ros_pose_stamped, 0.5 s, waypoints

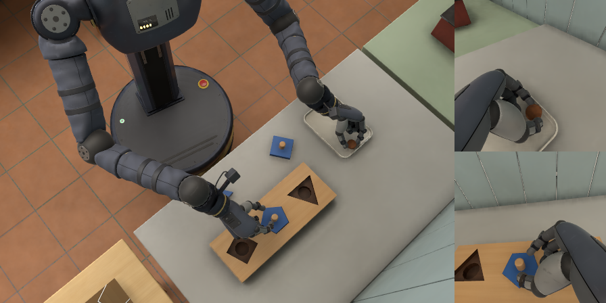R 672 29 82, 2 70 -72, 100 -3 -1, 17, tips 15 24 124, 15 70 125, 7 43 67, -10 40 59, -22 40 54. L 588 366 26, 58 -9 -81, -16 -99 0, 11, tips 16 -29 124, 16 -66 125, 7 -44 68, -10 -40 61, -21 -40 55. Base. Camera 873 -189 1254, -32 17 -93, 47 89 0
right_pose: {position: {x: 0.6723, y: 0.0290, z: 0.0824}, orientation: {x: -0.667, y: -0.643, z: -0.267, w: 0.265}}
right_gripper: {position: 0.0172}
right_thumb: {thumb_x: 0.0154, thumb_y: 0.0240, thumb_z: 0.1239}
right_index: {index_x: 0.0154, index_y: 0.0698, index_z: 0.1253}
right_middle: {middle_x: 0.0066, middle_y: 0.0427, middle_z: 0.0669}
right_ring: {ring_x: -0.0099, ring_y: 0.0403, ring_z: 0.0595}
right_little: {little_x: -0.0217, little_y: 0.0396, little_z: 0.0535}
left_pose: {position: {x: 0.5882, y: 0.3656, z: 0.0260}, orientation: {x: 0.949, y: -0.074, z: 0.305, w: 0.026}}
left_gripper: {position: 0.0114}
left_thumb: {thumb_x: 0.0159, thumb_y: -0.0287, thumb_z: 0.1240}
left_index: {index_x: 0.0156, index_y: -0.0664, index_z: 0.1250}
left_middle: {middle_x: 0.0068, middle_y: -0.0437, middle_z: 0.0685}
left_ring: {ring_x: -0.0098, ring_y: -0.0400, ring_z: 0.0610}
left_little: {little_x: -0.0213, little_y: -0.0398, little_z: 0.0553}
base: {forward: 0.0000, left: 0.0000, turn_left: 0.000}

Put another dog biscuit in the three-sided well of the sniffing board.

right_pose: {position: {x: 0.5956, y: -0.0327, z: 0.0866}, orientation: {x: -0.764, y: -0.524, z: -0.308, w: 0.215}}
right_gripper: {position: 0.0180}
right_thumb: {thumb_x: 0.0155, thumb_y: 0.0231, thumb_z: 0.1239}
right_index: {index_x: 0.0154, index_y: 0.0702, index_z: 0.1253}
right_middle: {middle_x: 0.0066, middle_y: 0.0439, middle_z: 0.0745}
right_ring: {ring_x: -0.0099, ring_y: 0.0404, ring_z: 0.0636}
right_little: {little_x: -0.0210, little_y: 0.0388, little_z: 0.0595}
left_pose: {position: {x: 0.6154, y: 0.2778, z: 0.0634}, orientation: {x: 0.933, y: -0.188, z: 0.302, w: 0.059}}
left_gripper: {position: 0.0000}
left_thumb: {thumb_x: 0.0158, thumb_y: -0.0323, thumb_z: 0.1233}
left_index: {index_x: 0.0159, index_y: -0.0615, index_z: 0.1244}
left_middle: {middle_x: 0.0067, middle_y: -0.0437, middle_z: 0.0682}
left_ring: {ring_x: -0.0098, ring_y: -0.0401, ring_z: 0.0598}
left_little: {little_x: -0.0209, little_y: -0.0398, little_z: 0.0545}
base: {forward: 0.0001, left: 0.0000, turn_left: 0.000}
